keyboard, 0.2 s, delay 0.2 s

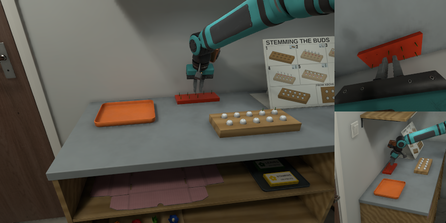R 130 304 865, 0 94 35, -100 0 -1, 14. Camera 1155, -1 43 90, 100 3 0

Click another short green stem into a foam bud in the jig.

> d1 f4
